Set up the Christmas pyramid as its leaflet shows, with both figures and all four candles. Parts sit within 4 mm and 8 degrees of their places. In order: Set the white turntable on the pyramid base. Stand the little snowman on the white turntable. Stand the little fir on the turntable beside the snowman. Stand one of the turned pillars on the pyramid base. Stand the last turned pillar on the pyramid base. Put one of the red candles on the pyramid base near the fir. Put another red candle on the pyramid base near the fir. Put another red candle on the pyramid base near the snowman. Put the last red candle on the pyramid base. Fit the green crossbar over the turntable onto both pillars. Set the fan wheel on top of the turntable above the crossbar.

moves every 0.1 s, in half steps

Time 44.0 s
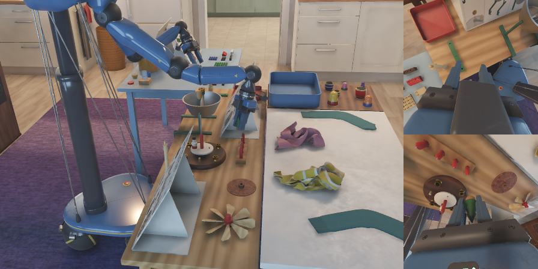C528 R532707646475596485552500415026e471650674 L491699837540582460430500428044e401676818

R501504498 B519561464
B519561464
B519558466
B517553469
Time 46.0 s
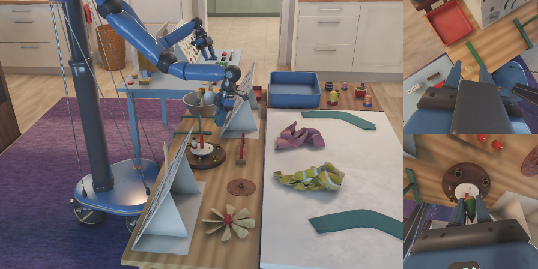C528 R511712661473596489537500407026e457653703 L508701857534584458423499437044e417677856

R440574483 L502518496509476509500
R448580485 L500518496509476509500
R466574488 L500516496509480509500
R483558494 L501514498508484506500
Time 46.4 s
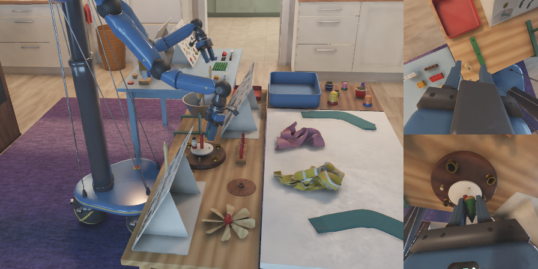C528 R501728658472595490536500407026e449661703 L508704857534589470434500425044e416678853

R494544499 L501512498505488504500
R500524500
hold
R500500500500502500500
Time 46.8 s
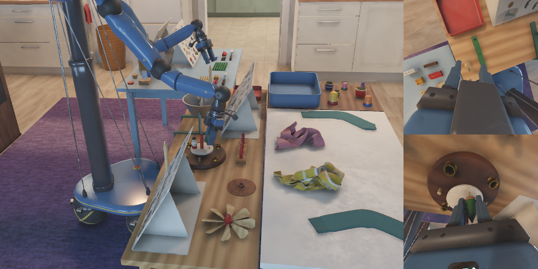C528 R501732658472596489536500407026e449660703 L508705857534590472437500422044e415678852

hold
hold
hold
R502508501
R502512501
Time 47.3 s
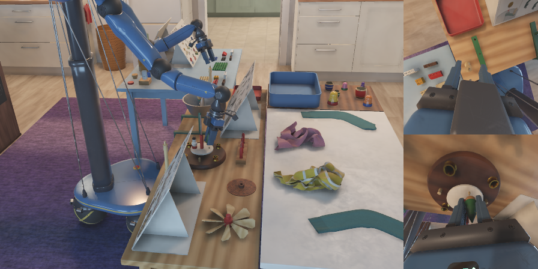C528 R501733658472595490536500407026e449660702 L508705856534590472437500422044e415678852

R502512501
R502514501
R502514501
R502514501
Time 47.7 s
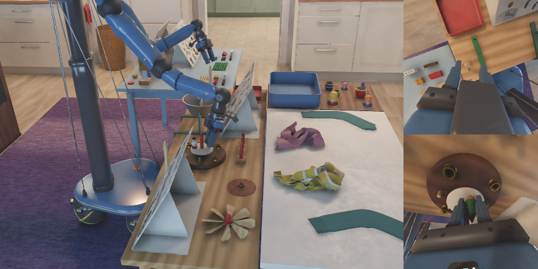C528 R501735658472595490536500407026e450659702 L508705856534590472437500422044e415678852

R502512501
R503512499
R501514498
R501512498
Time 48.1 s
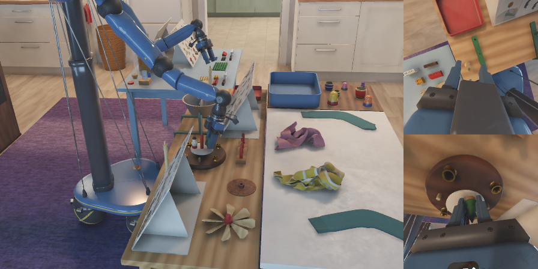C528 R501738658472595490536500407026e451658701 L508705856534590472437500422044e415678852

hold
hold
hold
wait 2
R502502501
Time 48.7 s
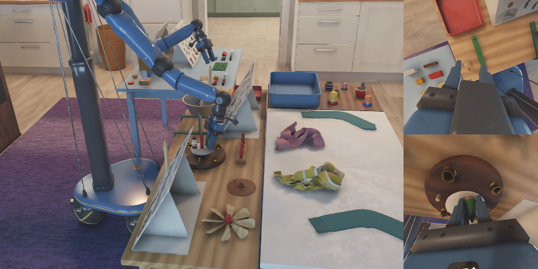C528 R501738658472595490536500407026e452657701 L508705856534590472437500422044e415678852

hold
hold
hold
R503502499500500500518
hold
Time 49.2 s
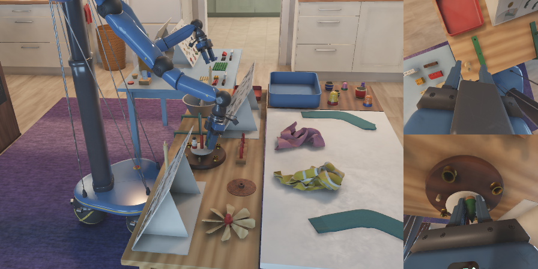C528 R501738658472595490536500407026e452657701 L508705856534590472437500422044e415678852

hold
hold
hold
hold
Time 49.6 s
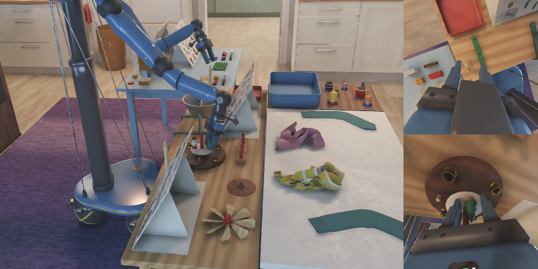C528 R501738658472595489536500407044e452657701 L508705857534590472437500422044e415678852

R500490500 L500514500502500501500
R500468500 L499534502
R501442503501498498500 L499554502
R504420506502496496500 L499568502501500498500
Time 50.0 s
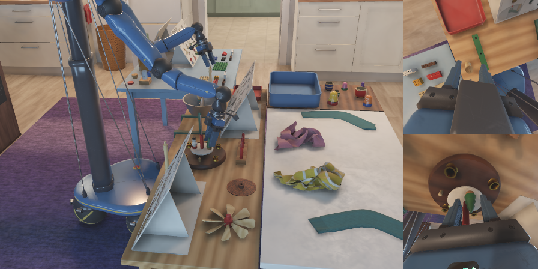C528 R502731658473596489536500407044e449661703 L508711857533590473437500422044e414679851

R499422522504494491500 L499564502
R486446549505488485500 L497542501
R474466570507484481500 L500524500
R467478581508480477500
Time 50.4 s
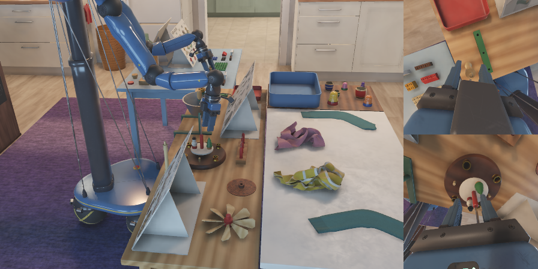C528 R499717668484598491544499410044e438671710 L508721857534590473437500422044e412680851

R462486586509478476500 L500504500
R461488590511476476500
R460488592511476476500
R459488593510474478500
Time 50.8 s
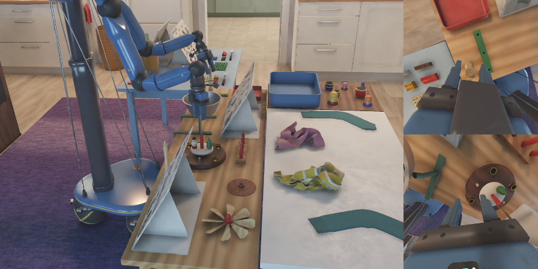C528 R491713687504600497558495419044e420682722 L508721857534590473437501422044e412680851

R457488593511472481500
R457488593513472482500
R458488595512474484500
R461488599512476488500
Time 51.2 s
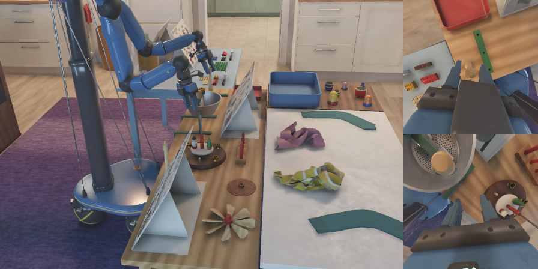C528 R481710707518598506573491432044e403686730 L508721857534590473437501422044e412680851

R464488600511476490500
R471490601510478492500
R476490604511480496500
R480490605512480499500
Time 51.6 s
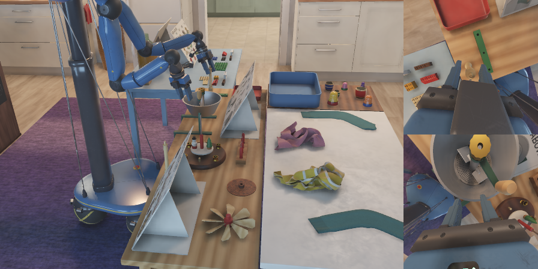C528 R474706729522596516582491444044e391687735 L508721857534590473437501422044e412680851

R480490605512482497500
R478490604512482499500
R477490606513482500500
R475488605513482500500
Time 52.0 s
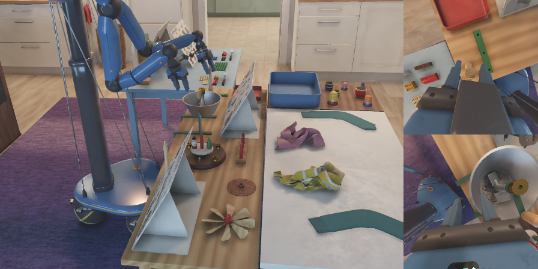C528 R469704751520594527589494455044e387686734 L508721857534590473437501422044e412680851

R474488603513480500500
R474488594514482502500
R475490583514484502500
R480492566511488501500
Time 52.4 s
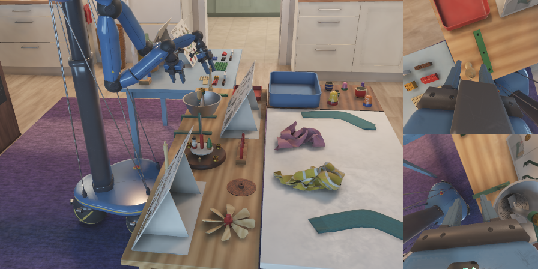C528 R464700771515591537594498467044e386686733 L508721857534590473437501422044e412680851

R485496546508492502500
R492500523
R498502508
hold
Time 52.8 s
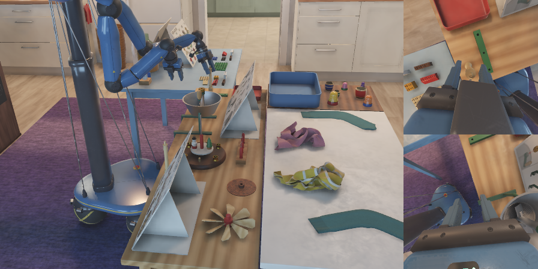C528 R461700778513590541595499470044e387686732 L508721857534590473437501422044e412680851

R500502500
hold
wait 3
L500502500500500500469
hold
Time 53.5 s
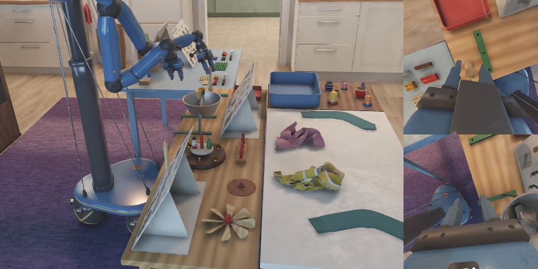C528 R461700778513590541595500470044e387686732 L508721857534590473437501422044e412680851

hold
hold
hold
hold
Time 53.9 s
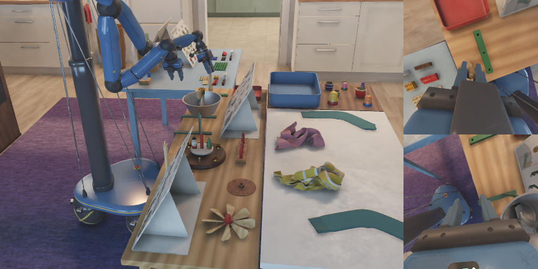C528 R461700778513590541595500470044e387686732 L508721857534590473437501422020e412680851

L497498501500498500491
L488482501500494500500
L474468503500486500500
L442460506500476500500
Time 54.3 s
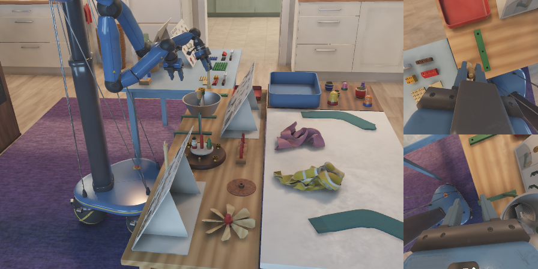C528 R462700778513590541595500470044e387686732 L504716857536590476444501417020e409681850

L413456508500466500500
L399458508500462500500
L398460510499462502500
R498502499 L398464510499462502500
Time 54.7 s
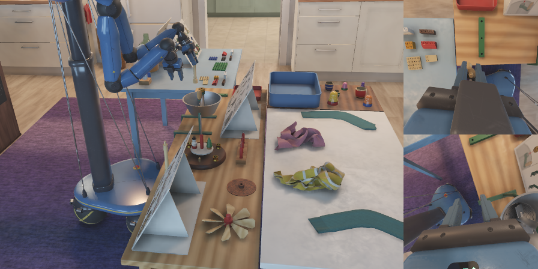C528 R461699778513590541595500470044e387686732 L482706859542590487469501405020e390686845

L403466510500464500500
L410472509500468500500
L426482508499472502500
L446498506499480502500
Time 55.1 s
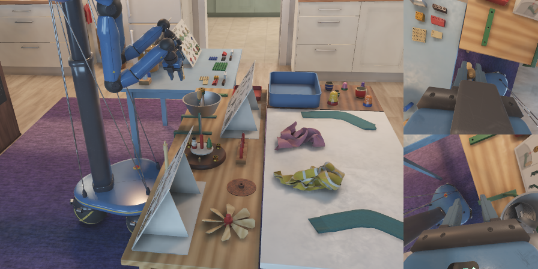C528 R461699777513590541595500470044e387686732 L464701861543590497491500400020e374687839

L465510504500486500500
L483510503
hold
hold
hold
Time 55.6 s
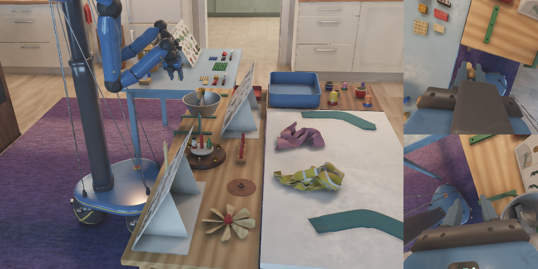C528 R461700778513590541595500470044e387686732 L461702861544590499496501400020e368686837

B495500498
B483500493
B468501487
R489498500501498498500 B456502481
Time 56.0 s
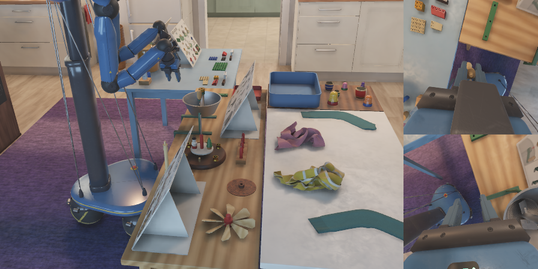C528 R456700775513590541595500468044e379686731 L457703859543590498493500400020e363686837

B448502478
B446502477
L498502499 B450502479
R506504500 B460501483
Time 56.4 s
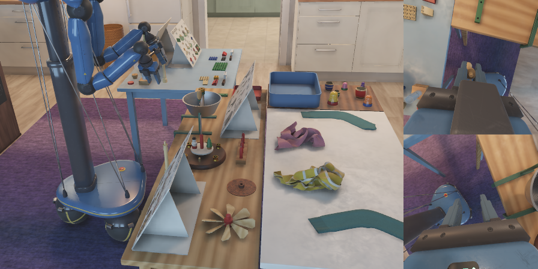C528 R429699767517590540593499463044e352686728 L436701850544590495487501401020e343686835

B474500488
B490500494
B500497492
B504491483
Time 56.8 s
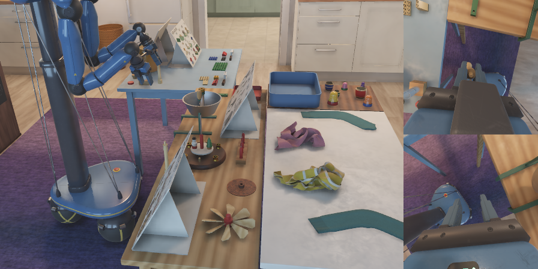C528 R423699764518590539592499460044e344686727 L432702847543590493484501401020e338686834

B505483471
B507477459
L496498493502500501500 B508471448
B509467440
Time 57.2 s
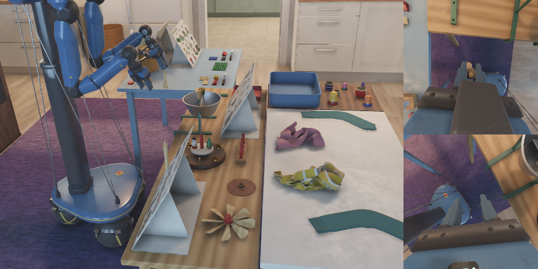C528 R423699743522590537586499449044e341686716 L443702825542590488472500404020e348686823

B510463433
B511461428
B511459425
B511459425
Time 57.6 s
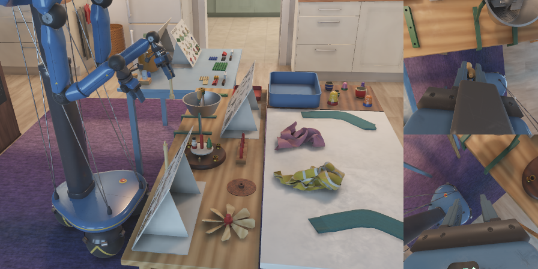C528 R418700707530590531573500432044e331686698 L454702782538590480452501412020e360686801

B511459425
B510461429
B509465435
B509469443
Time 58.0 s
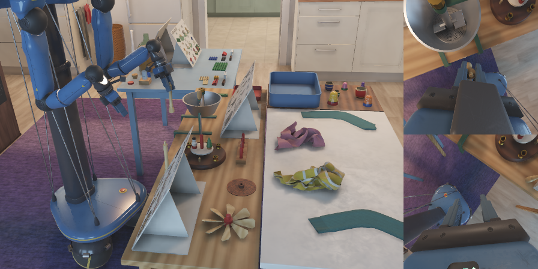C528 R403700672536590525557500418044e317686683 L455702738533590473435501424020e368686777

B508474452
B506480463
B504487474
B503494487
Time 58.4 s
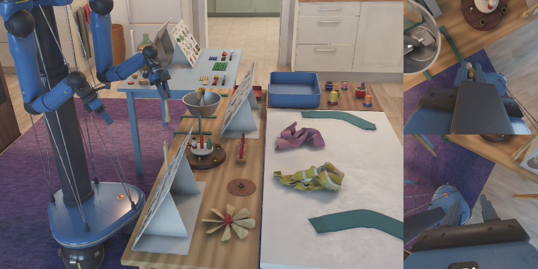C528 R393700655539590520547500412044e308686676 L452702714530590469426501433020e370686763

B503499496
B508503497
B515506495
B523508492
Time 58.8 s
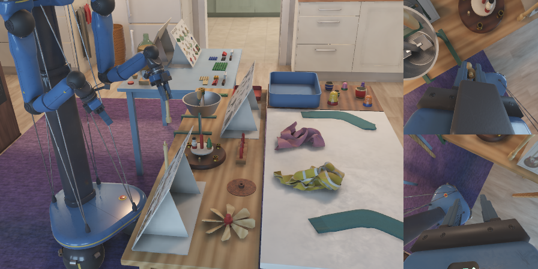C528 R394699654539590519545499411044e311686675 L454701712529590468425501434020e374686761

B529509489
B534511487
B536512486
B537512486
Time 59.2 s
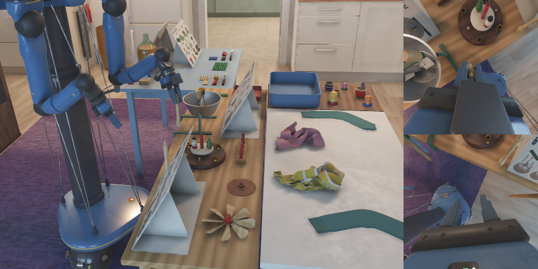C528 R406700645540590518542500409044e323686671 L469702701528590467422501437020e389686755

B536512486
B534512486
B530510488
B524508491
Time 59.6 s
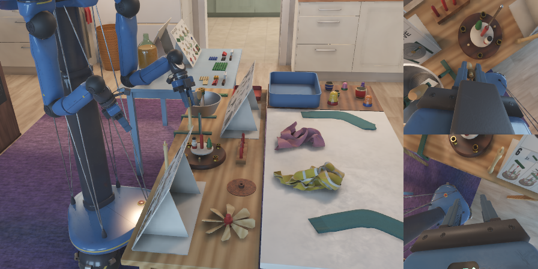C528 R418700637540590516538500408044e335686666 L482702691526590466420501440020e405686747

B518506493
B510504495
hold
hold
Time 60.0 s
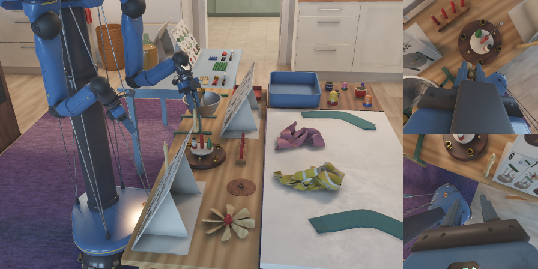C528 R422700634540590516537500407044e340686664 L487702686526590466419501441020e411686744

hold
hold
hold
R524506495 L513506487
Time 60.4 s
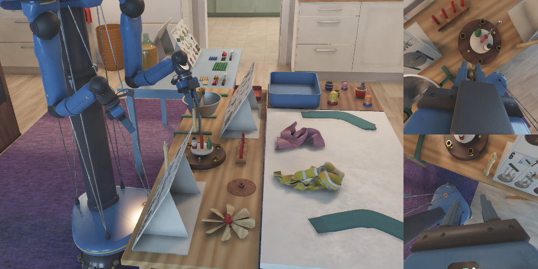C528 R421699634541590516537499407044e339686664 L486702687526590465419501441020e410686744

R544510489 L524508472
R566512485 L540514455
R582514481 L549520446
R589516478 L539526458
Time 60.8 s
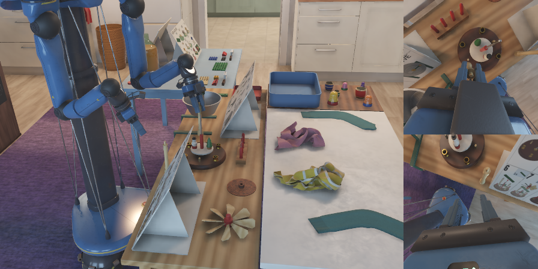C528 R435702632540590516537500407044e350687658 L494704678526590466419501441020e419687739

R589516478500502500500 L521526479
R581512482 L505514493
R569510486 L500504500
R555508488
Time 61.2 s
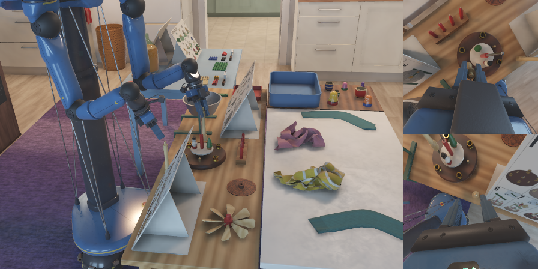C528 R453704627540590516536500407044e364684651 L497708675526590466419501441020e421687737

R538508490
R519506493
R505504497
hold
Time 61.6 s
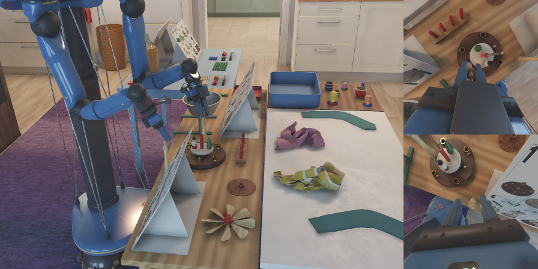C528 R458705626540590516536500407044e368683650 L497708675526590466419501441020e421687738

hold
hold
hold
L500504500
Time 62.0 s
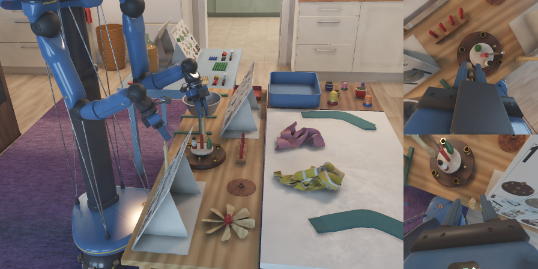C528 R458705626540590515536500407044e367683650 L497708675526590465419501441020e421687738

L498508501
L498512501
L499514503
L499514503498500501500
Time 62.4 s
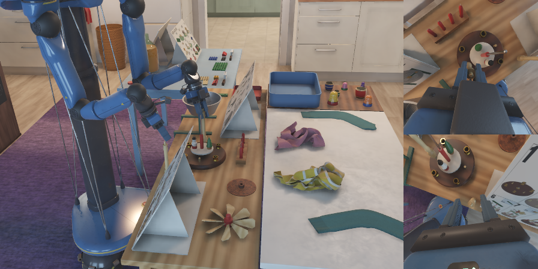C528 R458705626540590515536500407044e367683650 L497710676526590465419501441020e420687738

L500514500
L500514500
L498514501
L498512501
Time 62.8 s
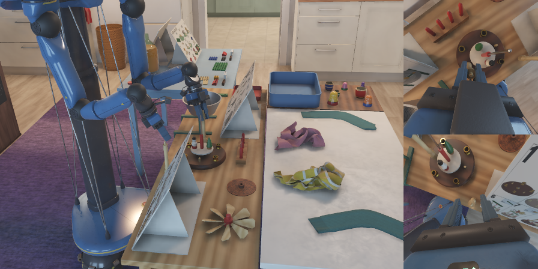C528 R458705626540590515536500407044e367683650 L497712676526590465419500441020e419687739

L498512501
L500512500
L500514500
L500514500
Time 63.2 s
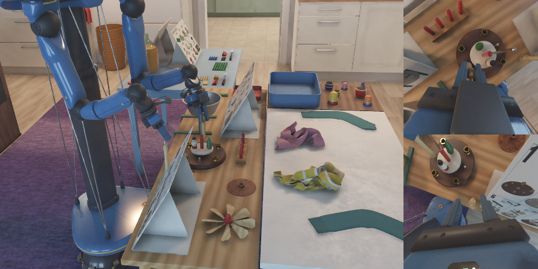C528 R458705626540590515536500407044e367683650 L497715676526590465419500441020e419687739

L500514500
hold
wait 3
L500504500500500500515
hold
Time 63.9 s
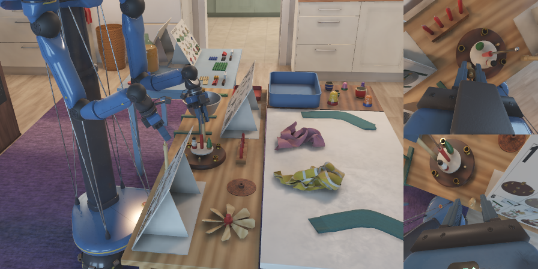C528 R458705626540590515536500407044e367683650 L497716676526590465419500441020e418687740

hold
hold
hold
hold
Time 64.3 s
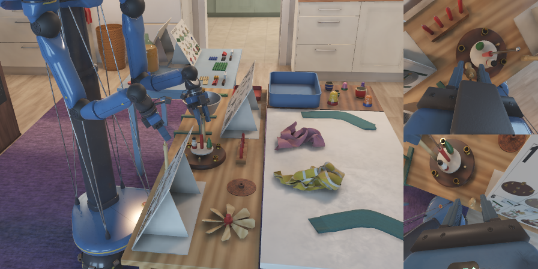C528 R458705626540590515536500407044e367683650 L497716676526590465419500441035e418687740

R500508500 L500492500
R501528502502500499500 L500468500
R500550504 L505448497
R499566503 L518438491503506501500
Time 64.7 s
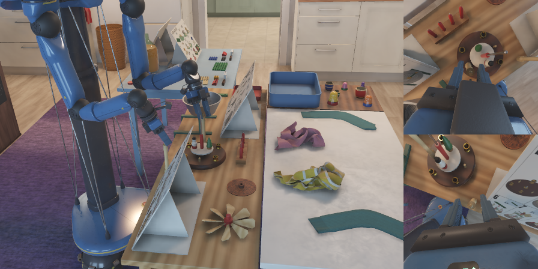C528 R458712627541590516536500407044e366684650 L498708675525590465419500442035e420687738

R498566501 L536454482505514502500
R500548500 L559500471506522504500
R500528500 L578540463508528503500
R500514500 L584554463508530503500
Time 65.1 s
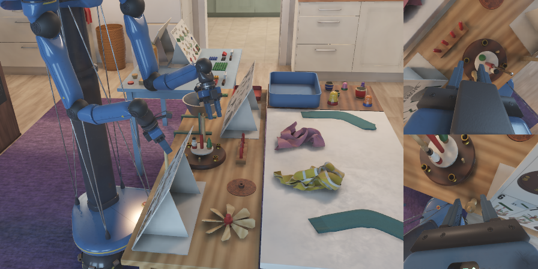C528 R458721627541590516536500407044e363684652 L512709669517592466410501457035e435685729

L581554462508530503500
L581554464508530503500
L579554465508528503500
L572550466507526501500
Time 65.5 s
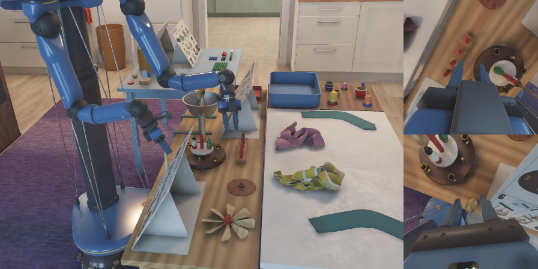C528 R458721627541590516536500407044e363684652 L529720661507595469402500478035e454678719

L562542471504522500500
L548532480504516500500
L531522487503510501500
L513512494502506499500
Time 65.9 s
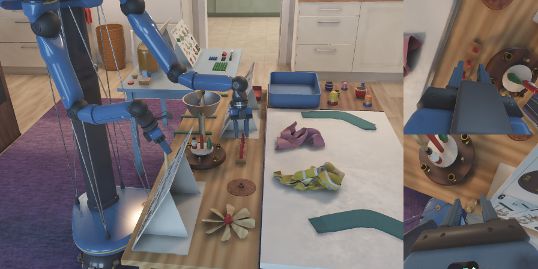C528 R458721627541590516536500407044e363684652 L538726657503596471401499489035e466669713

hold
hold
hold
hold
R500502500500500500469
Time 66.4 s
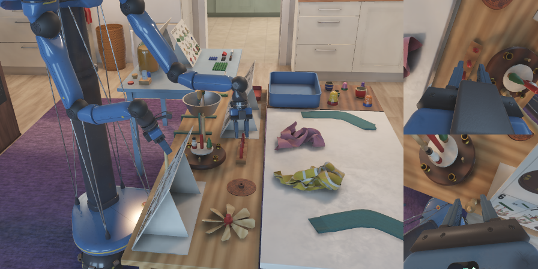C528 R458721627541590516536500407044e363684652 L538726657503596471401500490035e466669713

hold
hold
hold
hold
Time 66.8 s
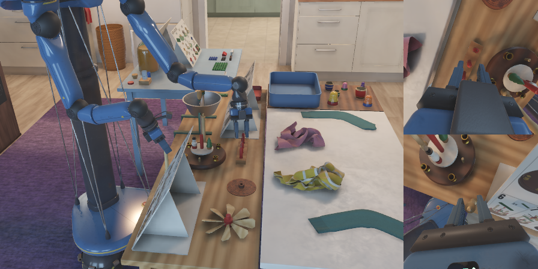C528 R458721627541590516536500407023e363684652 L538726657503596471401500490035e466669713

hold
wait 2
R500500500500500500491
R506490504500496500500
R514476506500492500500
